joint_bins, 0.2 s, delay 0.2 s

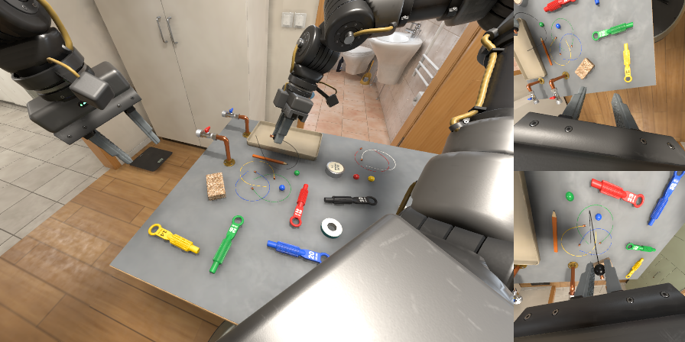R joints -29 131 35 118 -47 39 94, 449 -307 187, 3 37 -93, -91 40 13, 18. L joints 150 7 -125 106 -30 42 -146, 454 5 278, 9 -25 -96, -19 94 -26, 47. Torso joints 591. Base. Head -31 46. Camera 119 -41 487, 59 -36 -72, -52 -86 0

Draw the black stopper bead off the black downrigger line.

116 137 142 133 147 118 149 0 117 124 139 138 133 81 160 55 128 128 128 128 128 128
